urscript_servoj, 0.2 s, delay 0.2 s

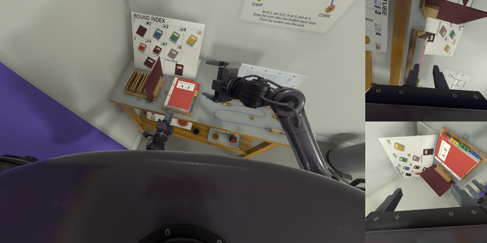R joints 7 34 -15 127 -49 -37 -9, 502 -66 280, 67 56 -50, -60 0 -80, 110. L joints -15 22 -44 89 37 16 -61, 458 95 54, 97 -21 -6, 9 14 99, 30. Torso joints 777. Base. Camera 114 4 706, 42 3 -91, 8 -100 0
servoj([0.1229, 0.5989, -0.2585, 2.2243, -0.8582, -0.6478, -0.1599]) # right
rq_move(0) # right
servoj([-0.2596, 0.3774, -0.7698, 1.5459, 0.6411, 0.2810, -1.0722]) # left
rq_move(185) # left
set_torso([0.777])
set_base([0.000, 0.000, 0.0000])

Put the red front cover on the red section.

servoj([0.1218, 0.5989, -0.2588, 2.2237, -0.8566, -0.6476, -0.1617]) # right
servoj([-0.3332, 0.4404, -0.6102, 1.5992, 0.5195, 0.3342, -0.5482]) # left
set_base([0.000, 0.000, -0.0002])
